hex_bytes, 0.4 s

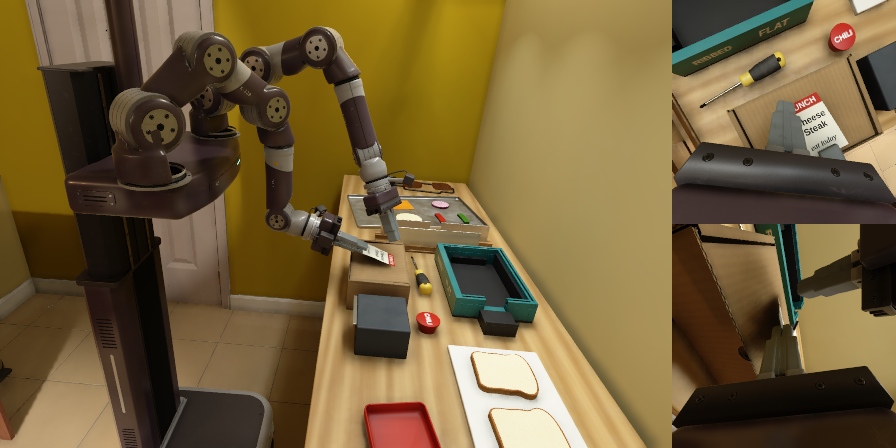R 94 488 923, 95 30 -9, 30 -95 -2, 0. L 177 467 952, 37 88 -30, -63 0 -78, 0. Base. Camera 606, 2 42 91, 100 -6 0

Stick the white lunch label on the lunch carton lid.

7F77778497FF7E1809FF285E91E9987F67FE80BFFF800800800
